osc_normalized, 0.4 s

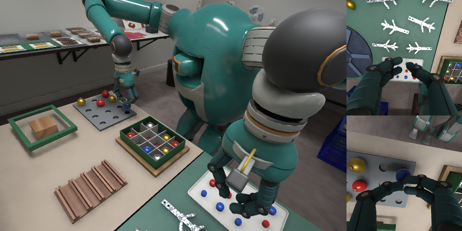R 354 -122 64, 0 0 -100, -41 91 0, 1, tips 0 -10 129, 12 9 131, -12 6 130. L 403 441 208, 0 0 -100, 21 -98 0, 7, tips 0 13 146, 12 -12 147, -12 -12 146. Base. Camera 601 502 478, -52 -63 -58, -81 58 10

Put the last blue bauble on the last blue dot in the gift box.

[0.003, 0.000, 0.111, 0.000, 0.000, 0.000, 1.00, 0.000, 0.000, 0.000, 0.000, 0.000, 0.000, 0.000, 0.000, 0.000, 0.000, 0.000, 0.000, 0.000, 0.000, 0.000, 0.89, 0.000, 0.000, 0.000, 0.000, 0.000, 0.000, 0.000, 0.000, 0.000, 0.000, 0.000, 0.000]
